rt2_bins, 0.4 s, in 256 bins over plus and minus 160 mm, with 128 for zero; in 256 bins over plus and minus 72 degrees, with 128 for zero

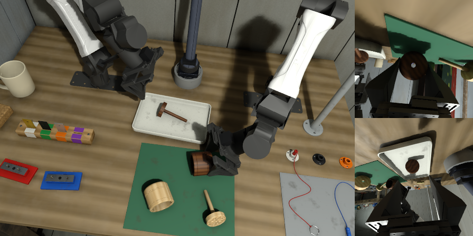R 158 -121 107, 10 59 -80, -99 12 -3, 72. L 340 92 34, 16 -76 -63, 98 20 1, 64. Camera 704 7 741, -58 -3 -81, -11 99 5

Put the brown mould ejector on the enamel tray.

0 126 126 127 127 129 128 13 126 130 126 130 130 129 0
